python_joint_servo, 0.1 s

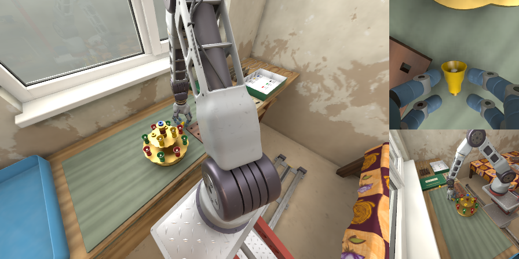R joints 23 41 116 0 23 -55, 722 -195 39, 0 0 -100, 85 53 0, 31, tips 19 -23 147, 18 24 147, -18 24 147, -18 -24 146. Torso joints 430. Base. Head -43 49. Camera 260 137 617, 48 -45 -76, -68 -73 0
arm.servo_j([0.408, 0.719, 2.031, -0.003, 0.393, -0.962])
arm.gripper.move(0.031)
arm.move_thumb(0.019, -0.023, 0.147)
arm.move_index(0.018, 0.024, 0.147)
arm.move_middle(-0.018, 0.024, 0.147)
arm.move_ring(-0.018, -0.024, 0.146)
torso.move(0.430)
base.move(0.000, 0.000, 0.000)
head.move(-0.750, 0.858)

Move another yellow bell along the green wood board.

arm.servo_j([0.408, 0.731, 2.031, -0.002, 0.379, -0.963])
arm.gripper.move(0.019)
arm.move_thumb(0.019, -0.018, 0.147)
arm.move_index(0.018, 0.019, 0.147)
arm.move_middle(-0.018, 0.019, 0.147)
arm.move_ring(-0.018, -0.014, 0.146)
